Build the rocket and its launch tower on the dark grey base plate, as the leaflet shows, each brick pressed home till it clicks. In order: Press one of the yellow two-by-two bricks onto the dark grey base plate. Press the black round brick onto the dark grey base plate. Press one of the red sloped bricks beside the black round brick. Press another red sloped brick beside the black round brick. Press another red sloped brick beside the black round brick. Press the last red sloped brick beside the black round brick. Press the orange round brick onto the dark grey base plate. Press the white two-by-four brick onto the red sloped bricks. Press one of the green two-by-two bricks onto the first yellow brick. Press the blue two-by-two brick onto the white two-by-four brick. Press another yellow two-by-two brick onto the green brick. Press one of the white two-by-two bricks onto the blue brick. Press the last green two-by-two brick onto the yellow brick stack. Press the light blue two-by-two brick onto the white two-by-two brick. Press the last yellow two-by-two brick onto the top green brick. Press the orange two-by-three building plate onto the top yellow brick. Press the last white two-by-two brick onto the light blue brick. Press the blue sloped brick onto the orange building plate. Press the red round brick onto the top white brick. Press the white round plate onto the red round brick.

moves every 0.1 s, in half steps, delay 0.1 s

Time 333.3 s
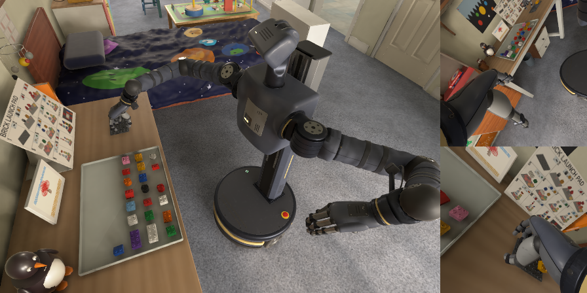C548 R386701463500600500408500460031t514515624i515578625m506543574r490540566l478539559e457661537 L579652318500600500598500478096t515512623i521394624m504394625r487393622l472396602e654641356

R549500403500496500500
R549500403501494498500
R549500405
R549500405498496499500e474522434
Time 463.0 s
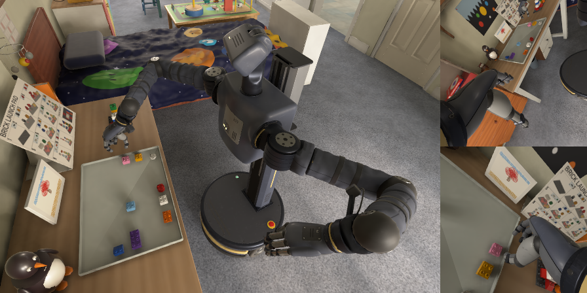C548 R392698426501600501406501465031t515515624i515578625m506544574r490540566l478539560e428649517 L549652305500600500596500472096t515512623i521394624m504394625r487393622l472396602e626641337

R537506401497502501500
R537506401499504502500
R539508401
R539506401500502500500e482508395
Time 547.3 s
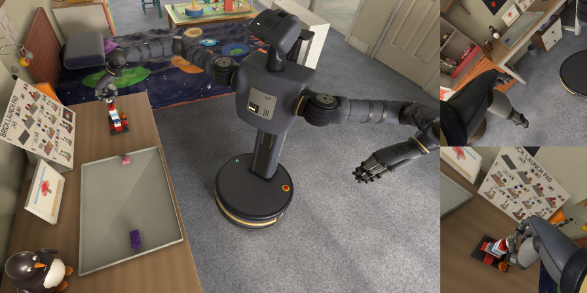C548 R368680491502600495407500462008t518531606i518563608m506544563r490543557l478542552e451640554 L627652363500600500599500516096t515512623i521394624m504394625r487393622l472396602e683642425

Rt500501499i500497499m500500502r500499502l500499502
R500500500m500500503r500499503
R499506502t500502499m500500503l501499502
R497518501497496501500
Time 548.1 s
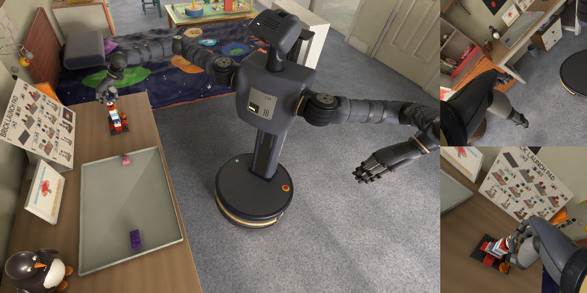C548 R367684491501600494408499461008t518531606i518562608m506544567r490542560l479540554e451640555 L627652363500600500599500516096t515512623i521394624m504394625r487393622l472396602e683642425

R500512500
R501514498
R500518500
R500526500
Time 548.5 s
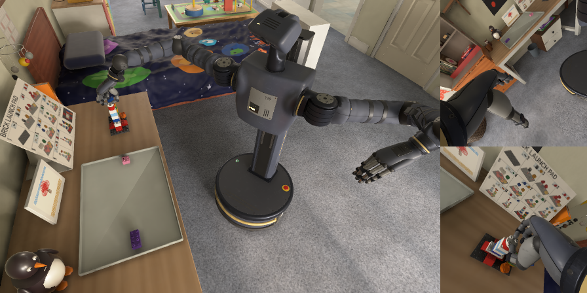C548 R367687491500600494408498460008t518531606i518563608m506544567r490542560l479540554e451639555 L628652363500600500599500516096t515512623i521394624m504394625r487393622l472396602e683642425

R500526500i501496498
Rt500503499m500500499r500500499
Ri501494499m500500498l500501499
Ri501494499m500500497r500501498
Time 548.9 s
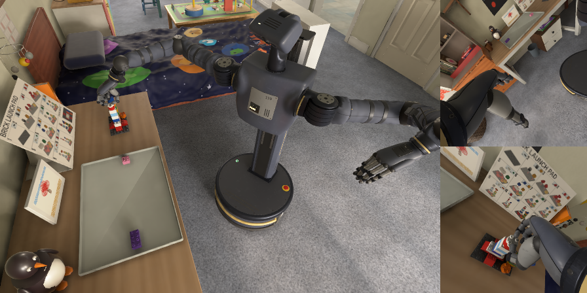C548 R367688491500600494408497460008t518531605i518564607m506544567r490542559l479540554e451639555 L628652363499600500599501516096t515512623i521394624m504394625r487393622l472396602e683642425

Rr500501498l500501498
R498518499t500502500i500497499m500500499r500500499l500500499
R498510499t500501500i500499500m500500502r500499501l500499501
R500506500t500498500i500502500
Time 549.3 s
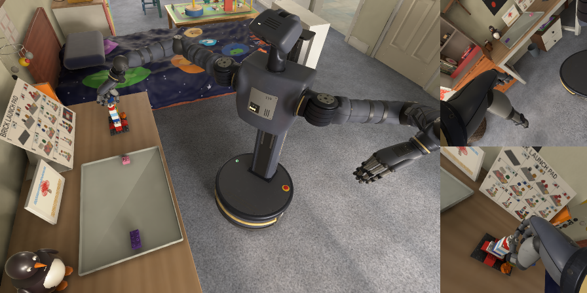C548 R367688491500600494408498460008t518531605i518563607m506544564r490542558l478541552e451639555 L628652363499600500599501516096t515512623i521394624m504394625r487393622l472396602e683642425

R498502499501500498500t500497500i500503500
Rt500495502i500505501
R501500498t499491501i499509501m500500502r500500502l501500502
Rt497483505i497519505m500499505r500499504l501499503
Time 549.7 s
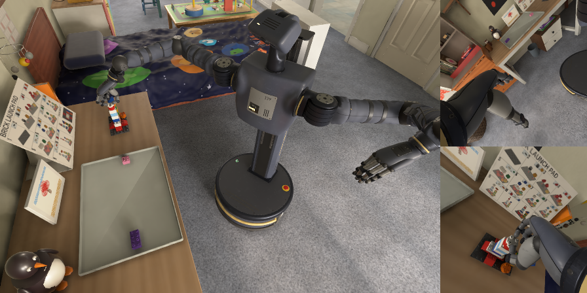C548 R367688491501600494408499460012t518528605i518567607m506544566r490542559l478540553e451639555 L628652363500600500599500516096t515512623i521394624m504394625r487393622l472396602e683642425

R500500500t498477513i497524516m500500505r500499505l501498503
R499486502t498479516i498515515m500500505r500499504l500499503
R503466503t499490512i500505509m500500503
R515452513t500498505r500500502e509506511
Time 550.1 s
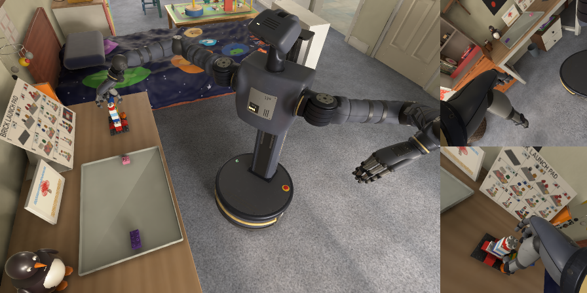C548 R367686491501600494408499460049t515503621i515591623m506544572r490540564l479539557e451639555 L627652363500600500599500516096t515512623i521394624m504394625r487393622l472396602e683642425

R530446529502500501500m500500501l500500502
R544448546504500501500m500500501
R555458556506500500500
R557470557506500500500
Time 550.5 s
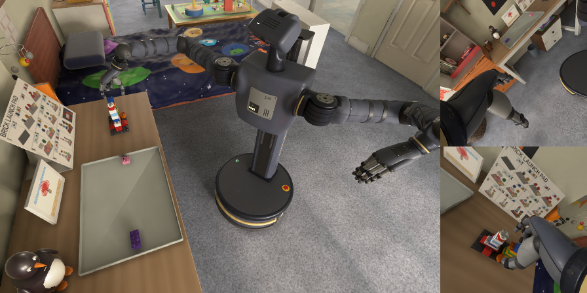C548 R374675499500600496408499460047t515504623i515589624m506544574r490540566l479539559e456640560 L627652363500600500599500516096t515512623i521394624m504394625r487393622l472396602e683641425

R555478556506500500500
R545486547
R533490534e533504520
R518494521
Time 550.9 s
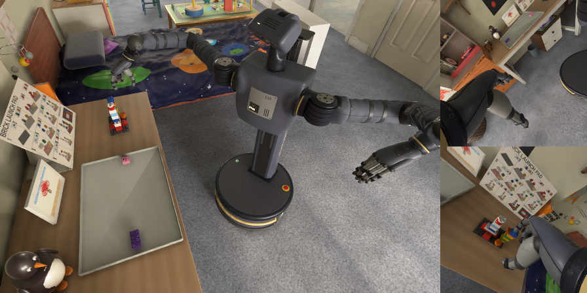C548 R385671510500600500408500460047t515504623i515589624m506544574r490540566l479539560e468638568 L628652363500600500599500516096t515512623i521394624m504394625r487393622l472396602e683641425

R508498507
R502500501
hold
R500500500502500501500
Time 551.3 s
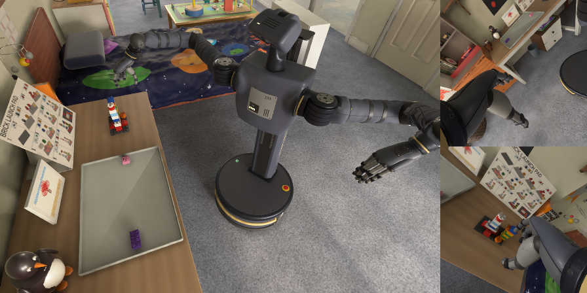C548 R387670512500600500408500460047t515504623i515589624m506544574r490540566l479539560e471639570 L627652363500600500599500516096t515512623i521394624m504394625r487393622l472396602e683641425

hold
R500500500500500500500
hold
hold
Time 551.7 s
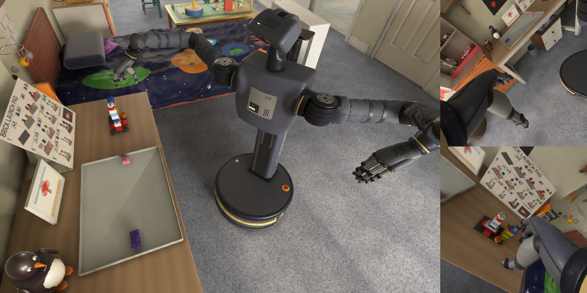C548 R387670512500600500408500460047t515504623i515589624m506544574r490540566l479539560e471639570 L627652363500600500599500516096t515512623i521394624m504394625r487393622l472396602e683641425

hold
hold
hold
hold
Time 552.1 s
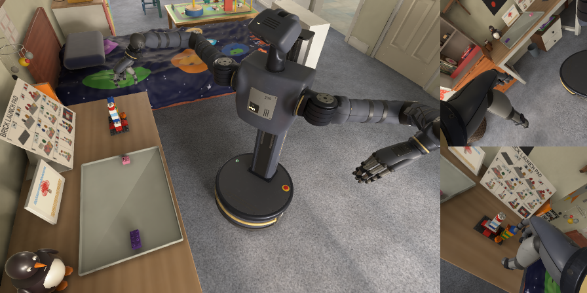C548 R387670512500600500408500460047t515504623i515589624m506544574r490540566l479539560e471639570 L627652363500600500599500516096t515512623i521394624m504394625r487393622l472396602e683641425

hold
hold
hold
hold
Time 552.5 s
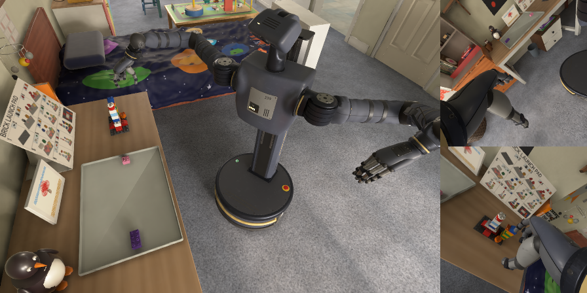C548 R387670512500600500408500460047t515504623i515589624m506544574r490540566l479539560e471639570 L627652363500600500599500516096t515512623i521394624m504394625r487393622l472396602e683641425

done
